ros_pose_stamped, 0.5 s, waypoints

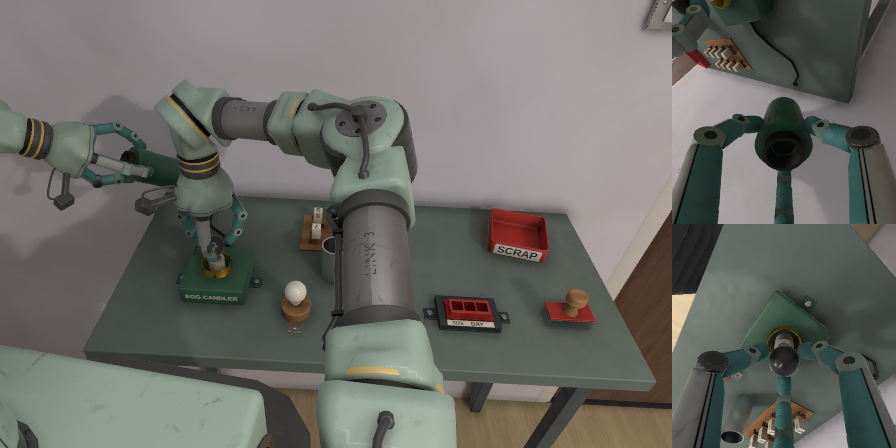R 507 88 95, 0 0 -100, 97 24 0, 39, tips 0 -28 146, 23 14 147, -24 14 146. L 607 259 163, 59 -57 -57, -17 61 -77, 52, tips 0 34 146, 30 -17 146, -29 -17 146. Camera -43 -192 641, 76 10 -64, 16 -99 4
right_pose: {position: {x: 0.5068, y: 0.0878, z: 0.0949}, orientation: {x: 0.617, y: 0.787, z: -0.001, w: 0.001}}
right_gripper: {position: 0.0386}
right_thumb: {thumb_x: 0.0000, thumb_y: -0.0276, thumb_z: 0.1464}
right_index: {index_x: 0.0232, index_y: 0.0137, index_z: 0.1466}
right_middle: {middle_x: -0.0238, middle_y: 0.0136, middle_z: 0.1464}
left_pose: {position: {x: 0.6067, y: 0.2589, z: 0.1629}, orientation: {x: -0.209, y: 0.862, z: -0.388, w: 0.250}}
left_gripper: {position: 0.0518}
left_thumb: {thumb_x: 0.0000, thumb_y: 0.0337, thumb_z: 0.1462}
left_index: {index_x: 0.0296, index_y: -0.0172, index_z: 0.1460}
left_middle: {middle_x: -0.0295, middle_y: -0.0166, middle_z: 0.1459}

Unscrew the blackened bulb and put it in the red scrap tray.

right_pose: {position: {x: 0.5070, y: 0.0876, z: 0.0953}, orientation: {x: 0.949, y: 0.316, z: 0.003, w: 0.000}}
right_gripper: {position: 0.0427}
right_thumb: {thumb_x: 0.0000, thumb_y: -0.0291, thumb_z: 0.1464}
right_index: {index_x: 0.0249, index_y: 0.0145, index_z: 0.1466}
right_middle: {middle_x: -0.0253, middle_y: 0.0146, middle_z: 0.1463}
left_pose: {position: {x: 0.6064, y: 0.2591, z: 0.1634}, orientation: {x: -0.209, y: 0.862, z: -0.389, w: 0.250}}
left_gripper: {position: 0.0370}
left_thumb: {thumb_x: 0.0000, thumb_y: 0.0081, thumb_z: 0.1362}
left_index: {index_x: -0.0010, index_y: 0.0020, index_z: 0.1292}
left_middle: {middle_x: -0.0010, middle_y: 0.0002, middle_z: 0.1327}
